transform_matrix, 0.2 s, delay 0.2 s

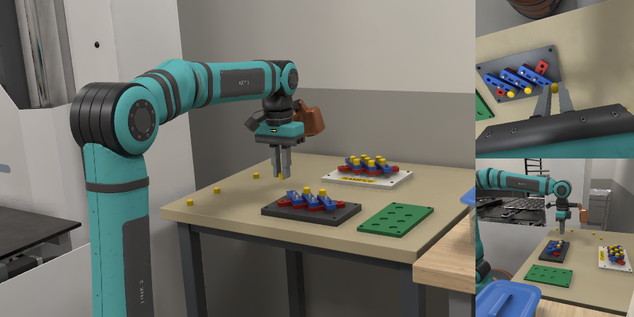R 637 172 85, 0 1 -100, -21 98 1, 15. Camera -495 -1001 549, 63 74 -25, 74 -66 -8
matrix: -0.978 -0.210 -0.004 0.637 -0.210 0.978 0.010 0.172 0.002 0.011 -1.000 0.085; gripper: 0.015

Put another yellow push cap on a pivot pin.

matrix: -0.978 -0.209 -0.001 0.631 -0.209 0.978 -0.002 0.127 0.001 -0.002 -1.000 0.066; gripper: 0.000
